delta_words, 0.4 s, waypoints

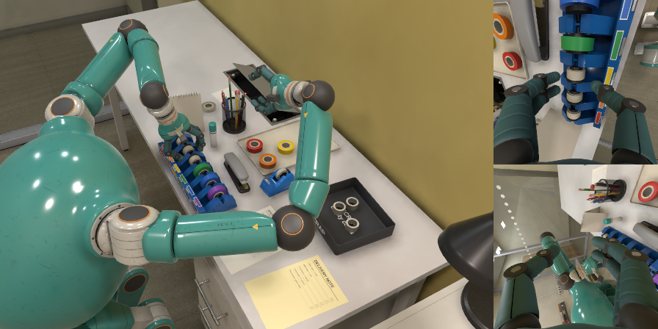R 24 672 1022, -57 39 72, 23 92 -32, 48, tips 0 -33 145, 12 32 146, -12 32 146. L -173 897 1036, 29 94 15, -84 33 -44, 46, tips 0 32 146, 12 -31 147, -12 -31 146. Base. Camera 985, 0 68 74, 100 0 0

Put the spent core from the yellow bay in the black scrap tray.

R right 0 open 1t500500500i500500500m500501500 L right 10 down 30 away 5 tipaway 1 close 1t500500500i500500500m500499500 B500500500
